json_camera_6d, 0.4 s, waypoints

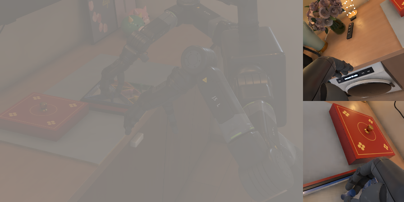R -147 -23 1873, -5 91 41, -91 12 -39, 8, tips 16 35 124, 24 58 125, 6 58 125, -11 43 56, -22 42 51. L 2 69 1266, -4 91 42, 100 6 -4, 96, tips 15 12 123, 21 -106 124, 4 -106 125, -13 -107 122, -28 -104 102. Base. Camera 837, 4 -91 -42
{"right": {"position": [-0.147, -0.023, 1.873], "rotation": [0.408, 0.391, -0.825, -0.912, 0.123, -0.392], "gripper": 0.008, "thumb": [0.016, 0.035, 0.124], "index": [0.024, 0.058, 0.125], "middle": [0.006, 0.058, 0.125], "ring": [-0.011, 0.043, 0.056], "little": [-0.022, 0.042, 0.051]}, "left": {"position": [0.002, 0.069, 1.266], "rotation": [0.061, -0.419, 0.906, 0.997, 0.060, -0.040], "gripper": 0.096, "thumb": [0.015, 0.012, 0.123], "index": [0.021, -0.106, 0.124], "middle": [0.004, -0.106, 0.125], "ring": [-0.013, -0.107, 0.122], "little": [-0.028, -0.104, 0.102]}, "base": [0.000, 0.000, 0.000]}

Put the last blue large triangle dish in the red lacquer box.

{"right": {"position": [-0.149, -0.040, 1.863], "rotation": [0.400, 0.391, -0.829, -0.915, 0.123, -0.384], "gripper": 0.033, "thumb": [0.015, 0.020, 0.124], "index": [0.024, 0.072, 0.125], "middle": [0.006, 0.076, 0.124], "ring": [-0.011, 0.041, 0.062], "little": [-0.021, 0.039, 0.054]}, "left": {"position": [0.002, 0.069, 1.266], "rotation": [0.061, -0.418, 0.906, 0.997, 0.060, -0.040], "gripper": 0.096, "thumb": [0.015, 0.012, 0.123], "index": [0.021, -0.106, 0.124], "middle": [0.004, -0.106, 0.125], "ring": [-0.013, -0.107, 0.122], "little": [-0.028, -0.104, 0.102]}, "base": [0.000, 0.000, 0.000]}
